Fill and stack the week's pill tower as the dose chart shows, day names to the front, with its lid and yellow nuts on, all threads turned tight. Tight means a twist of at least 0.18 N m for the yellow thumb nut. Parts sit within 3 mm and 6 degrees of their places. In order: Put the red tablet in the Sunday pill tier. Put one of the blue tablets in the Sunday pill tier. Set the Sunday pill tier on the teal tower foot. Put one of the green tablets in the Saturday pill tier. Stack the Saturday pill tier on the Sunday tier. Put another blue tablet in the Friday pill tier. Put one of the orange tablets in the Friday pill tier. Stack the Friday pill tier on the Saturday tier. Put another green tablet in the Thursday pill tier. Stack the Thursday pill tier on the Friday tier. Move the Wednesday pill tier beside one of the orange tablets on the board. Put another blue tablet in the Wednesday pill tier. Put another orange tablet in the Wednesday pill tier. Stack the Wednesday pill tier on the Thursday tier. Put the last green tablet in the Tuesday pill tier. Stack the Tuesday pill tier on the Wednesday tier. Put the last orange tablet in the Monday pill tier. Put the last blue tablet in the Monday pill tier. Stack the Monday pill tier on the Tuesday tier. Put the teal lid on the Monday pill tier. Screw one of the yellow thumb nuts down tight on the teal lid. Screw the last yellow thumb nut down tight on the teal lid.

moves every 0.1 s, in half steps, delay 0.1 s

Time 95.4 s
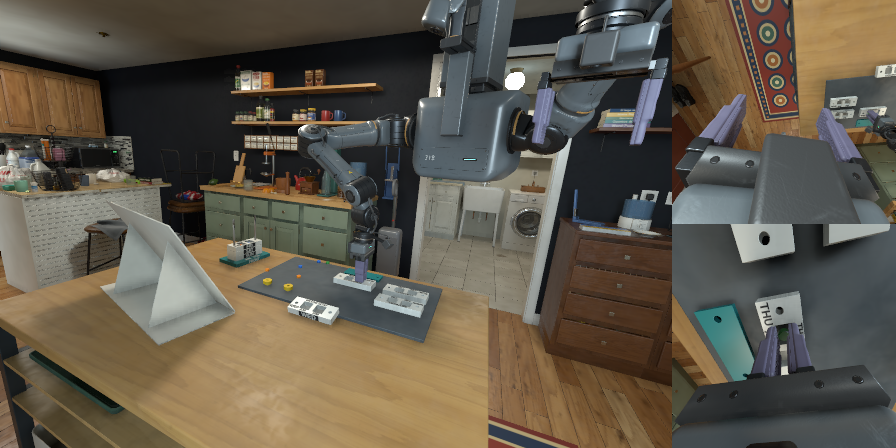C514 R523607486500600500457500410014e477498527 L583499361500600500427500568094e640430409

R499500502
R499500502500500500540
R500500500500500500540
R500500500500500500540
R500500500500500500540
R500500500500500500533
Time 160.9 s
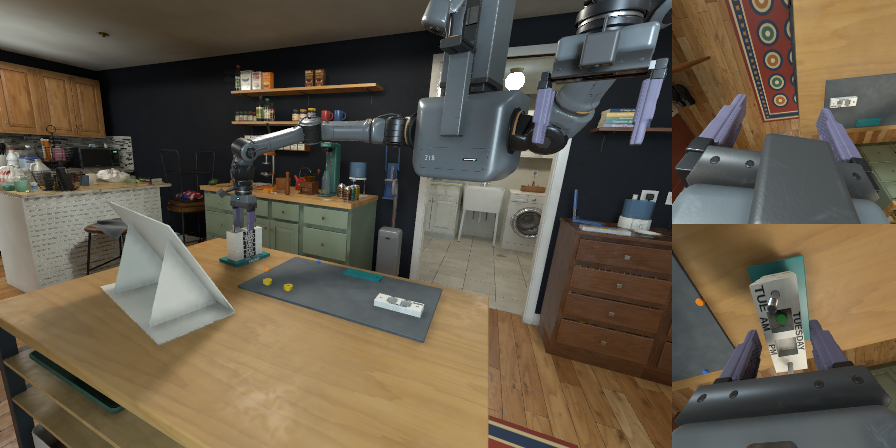C514 R413578538500600500416500554063e471484575 L583499361500600500427500568094e640430409

R535474466500510500500
R552516448501520498500
R558542441501534498500e495512487
R555550442500548500500e495514482
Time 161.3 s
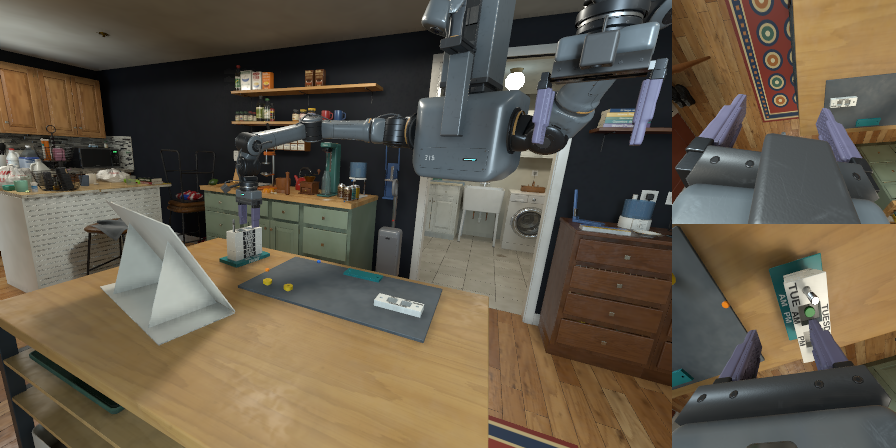C514 R422579528500600500425500566063e471484576 L583499361500600500427500568094e640430409

R553552446500556500500
R553552446498558499500
R553552446497554501500
R551556449499548502500
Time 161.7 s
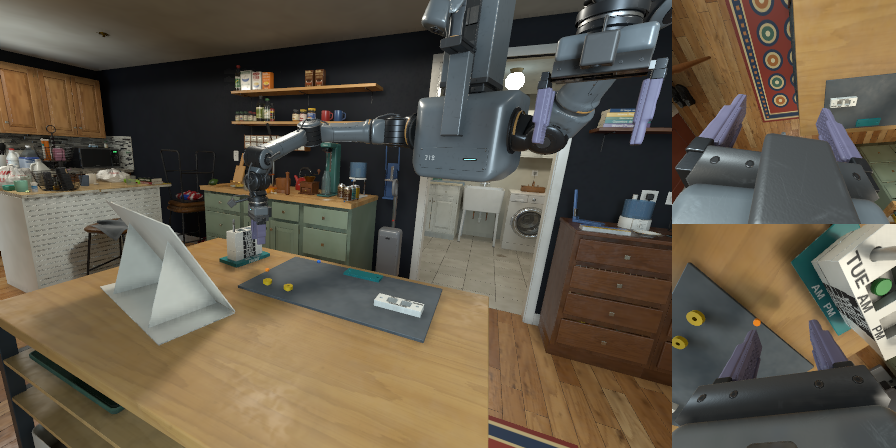C514 R434591516500600500459500591063e471490571 L583499361500600500427500568094e640430409

R544560455500532500500
R534562463500518500500
R519552480500508500500
R505536494
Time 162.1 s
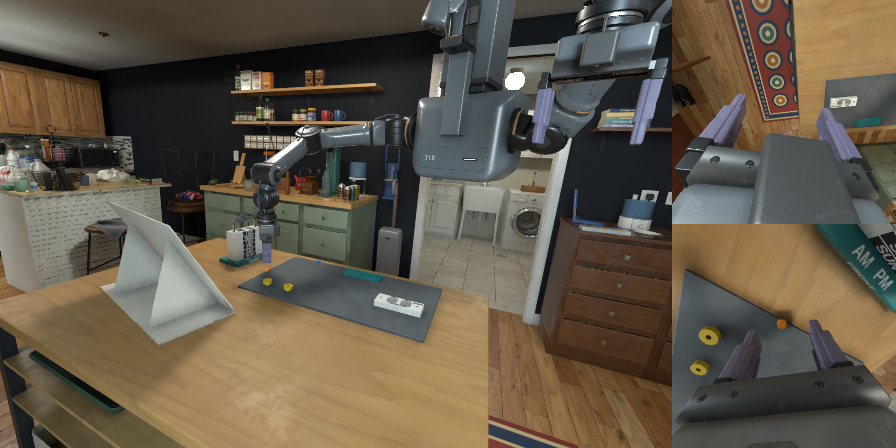C514 R442604508500600500475500597063e471497564 L583499361500600500427500568094e640430409

R499516502
R499504502
hold
hold
R500508500500500500470
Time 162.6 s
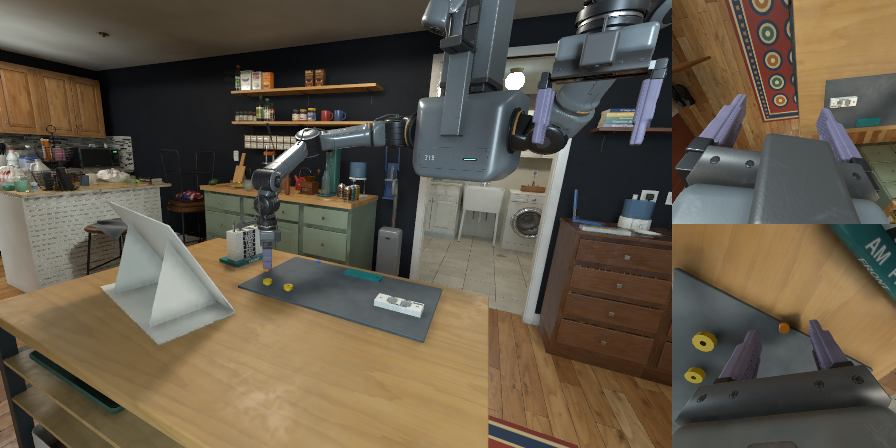C514 R441606508500600500475500597063e471498563 L583499361500600500427500568094e640430409

R500518500
R500522500
R500520500
R500512500
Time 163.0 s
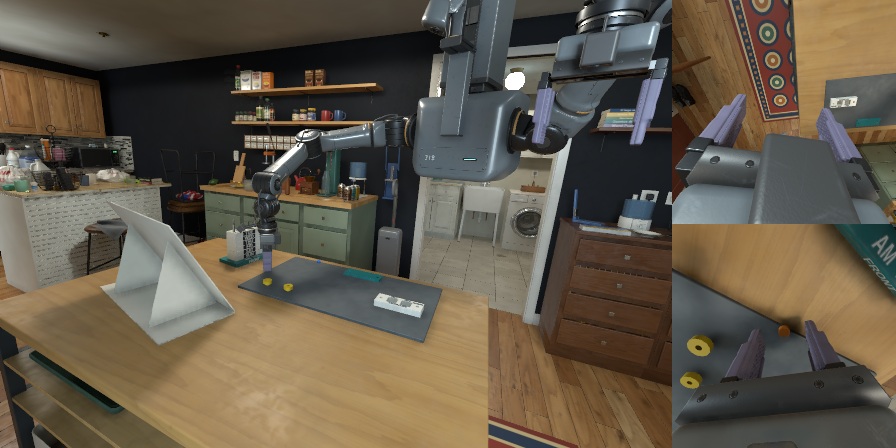C514 R441609508500600500475500597039e471500562 L583499361500600500427500568094e640430409

R500504500
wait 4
R500500500500500500480
hold
hold
hold
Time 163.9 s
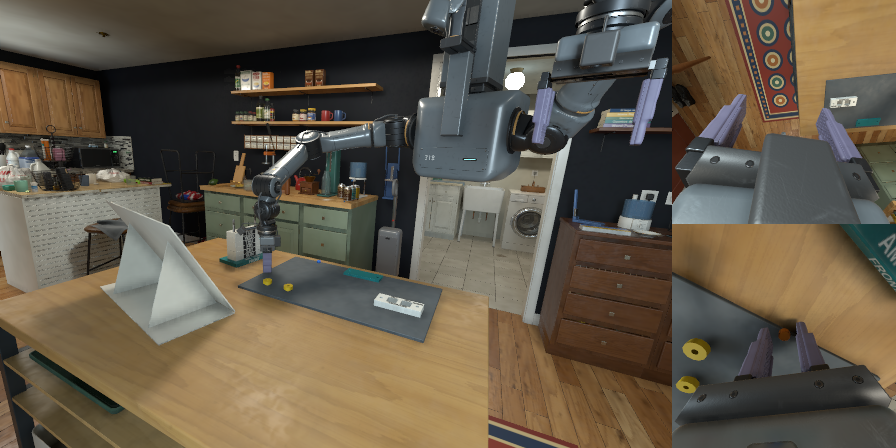C514 R441610508500600500475500597033e471500562 L583499361500600500427500568094e640430409

hold
hold
hold
hold
R500488500
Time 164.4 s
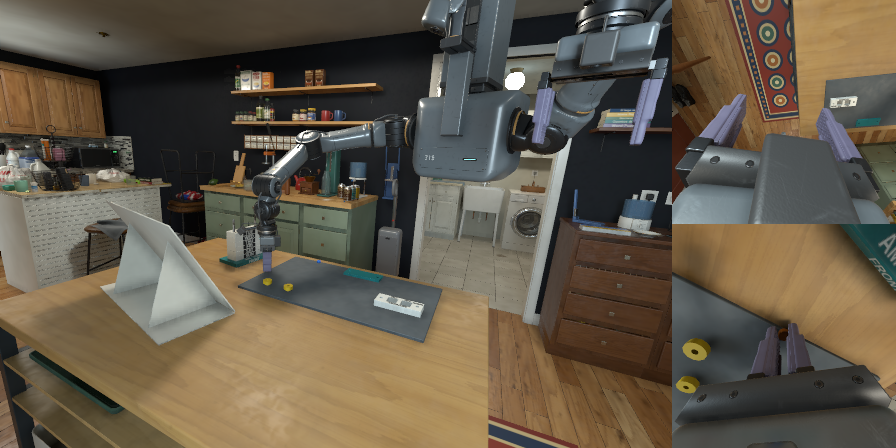C514 R441610508500600500475500597014e471500562 L583499361500600500427500568094e640430409

R505474498
R524468487
R548470474500502500500
R571480463500506500500e498492495
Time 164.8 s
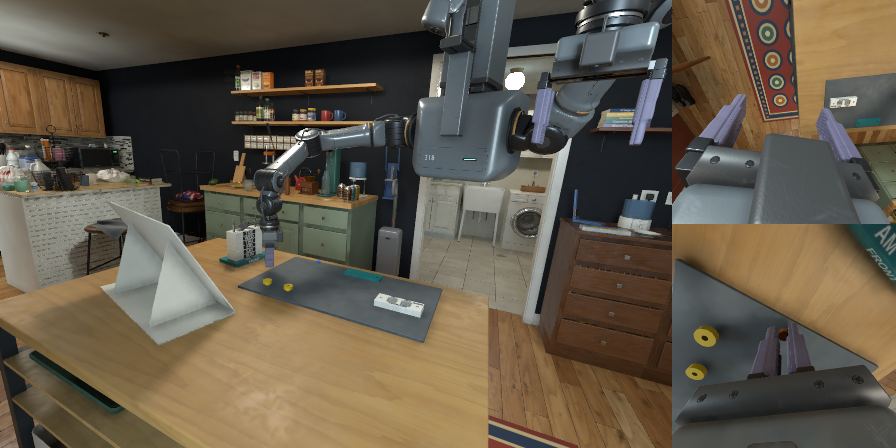C514 R447604505500600500476500597014e471498564 L583499361500600500427500568094e640430409

R584492456500510500500e499496484
R592498453500514500500
R592500453500518500500
R592500453498520499500
